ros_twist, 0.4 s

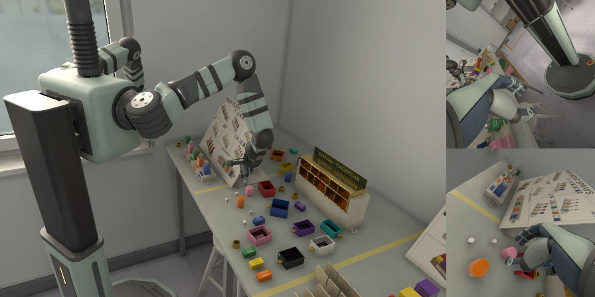R 412 -320 92, -1 0 -100, 78 62 -1, 36, tips 13 15 105, 20 63 105, 5 63 106, -8 33 55. L 397 177 105, -1 0 -100, 57 82 -1, 33, tips 12 -16 104, 20 -62 106, 5 -62 105, -9 -33 55. Base. Camera -420 -781 708, 74 50 -46, 57 -82 2

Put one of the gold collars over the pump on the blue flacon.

right_twist: {linear: {x: 0.173, y: -0.155, z: -0.026}, angular: {x: 0.00, y: -0.01, z: -0.22}}
right_gripper: {position: 0.034}
right_thumb: {thumb_x: 0.000, thumb_y: 0.001, thumb_z: -0.001}
right_index: {index_x: 0.000, index_y: -0.001, index_z: 0.000}
right_middle: {middle_x: 0.000, middle_y: 0.001, middle_z: 0.000}
right_ring: {ring_x: 0.000, ring_y: 0.000, ring_z: 0.003}
left_twist: {linear: {x: 0.107, y: -0.120, z: -0.021}, angular: {x: 0.01, y: -0.01, z: 1.28}}
left_gripper: {position: 0.033}
left_thumb: {thumb_x: 0.000, thumb_y: 0.000, thumb_z: 0.000}
left_index: {index_x: 0.000, index_y: 0.000, index_z: 0.000}
left_middle: {middle_x: 0.000, middle_y: 0.000, middle_z: 0.000}
left_ring: {ring_x: 0.000, ring_y: 0.000, ring_z: 0.000}
cmd_vel: {linear: {x: 0.000, y: 0.000}, angular: {z: 0.000}}
